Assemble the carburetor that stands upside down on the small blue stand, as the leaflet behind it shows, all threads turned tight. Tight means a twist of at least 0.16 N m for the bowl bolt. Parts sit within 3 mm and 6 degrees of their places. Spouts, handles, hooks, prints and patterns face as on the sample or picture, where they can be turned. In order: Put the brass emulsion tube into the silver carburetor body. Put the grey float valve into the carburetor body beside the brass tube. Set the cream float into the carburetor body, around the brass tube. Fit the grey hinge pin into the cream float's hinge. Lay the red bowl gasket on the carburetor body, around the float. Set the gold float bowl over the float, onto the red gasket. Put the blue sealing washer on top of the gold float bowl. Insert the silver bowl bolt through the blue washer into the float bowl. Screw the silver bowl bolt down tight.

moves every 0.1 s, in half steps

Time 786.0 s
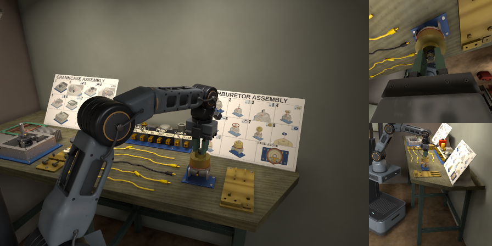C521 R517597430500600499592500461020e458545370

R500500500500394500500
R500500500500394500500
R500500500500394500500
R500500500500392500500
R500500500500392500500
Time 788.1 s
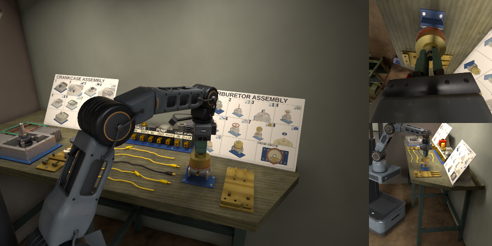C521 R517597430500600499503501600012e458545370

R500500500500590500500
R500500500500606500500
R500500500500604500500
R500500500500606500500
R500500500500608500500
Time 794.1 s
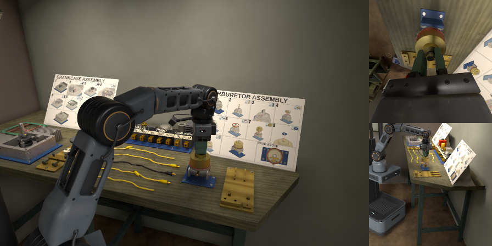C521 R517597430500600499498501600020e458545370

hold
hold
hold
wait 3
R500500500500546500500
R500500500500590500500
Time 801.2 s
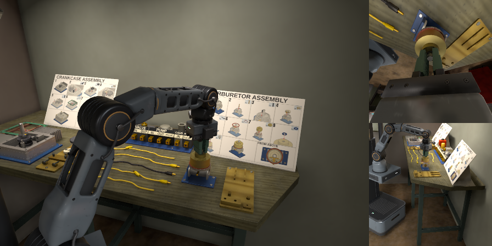C521 R517597430500600499592500540012e458545370

R500500500500602500500
R500500500500602500500
R500500500500602500500
R500500500500602500500
R500500500500602500500
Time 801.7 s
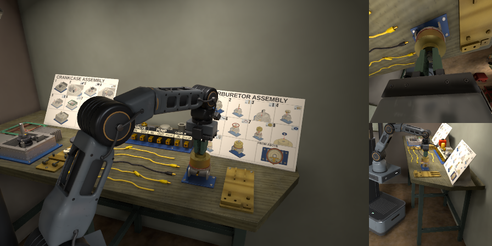C521 R517597430500600500585500447012e458545370

R500500500499604502500
R500500500499604502500
R500500500500604500500
R500500500500604500500
R500500500499604502500
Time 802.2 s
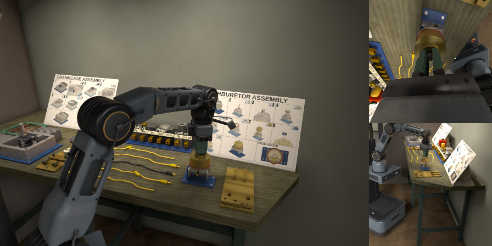C521 R517597430500600499503499400012e458545370

R500500500499602502500
R500500500500602500500
R500500500500604500500
R500500500499604502500
R500500500499602502500
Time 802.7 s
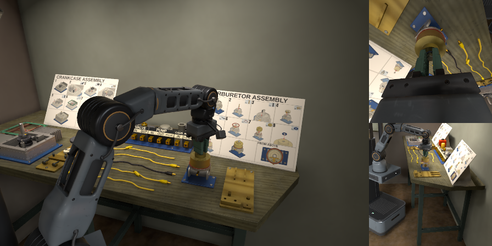C521 R517597430500600499419500441012e458545370

R500500500500600500500
R500500500500582500500
R500500500499564502500
R500500500499558502500
R500500500500552500500
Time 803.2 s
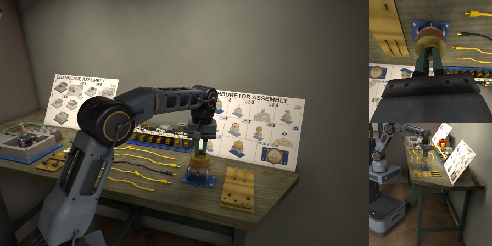C521 R517597430500600499401500511012e458545370

R500500500500532500500
R500500500500514500500
hold
hold
R500500500500502500510
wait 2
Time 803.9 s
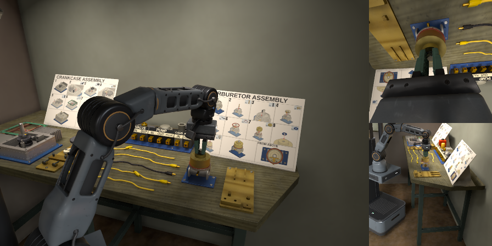C521 R517597430500600499403500524012e458545370

hold
hold
hold
hold
hold
R500488500
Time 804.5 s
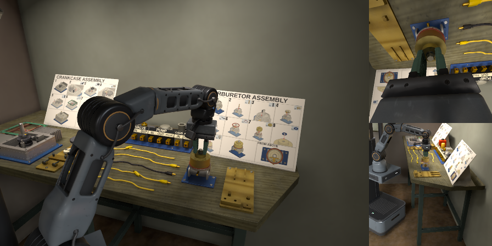C521 R517597430500600499403500525022e458545370

R501476498
R500466489
R497460473500500500513
R496454447
R495452428
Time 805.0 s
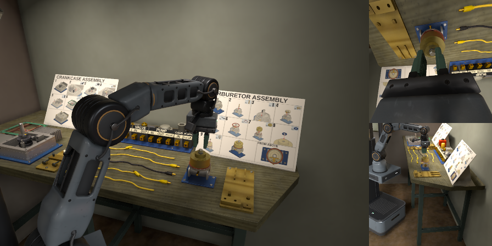C521 R516588424500600499403500525022e455543365

R495458423
R496468432
R497478450
R499488470
R499496487
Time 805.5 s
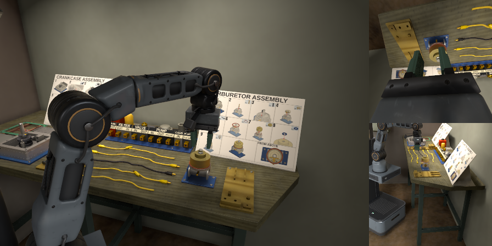C521 R515580409500600500403500525035e449539356

hold
hold
R502500501
hold
hold
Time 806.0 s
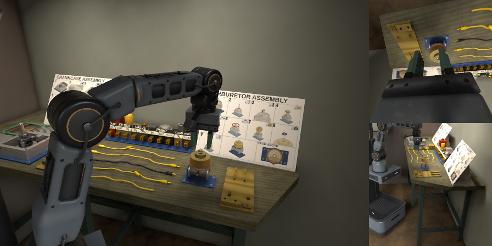C521 R515580408500600499403500525035e449539356

hold
hold
hold
hold
hold
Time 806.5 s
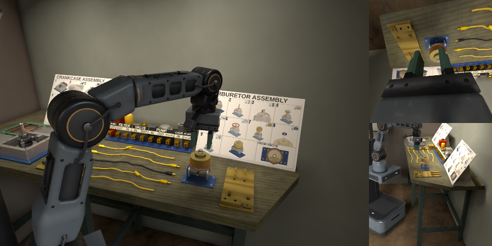C521 R515580408500600499403500525035e449539356

done
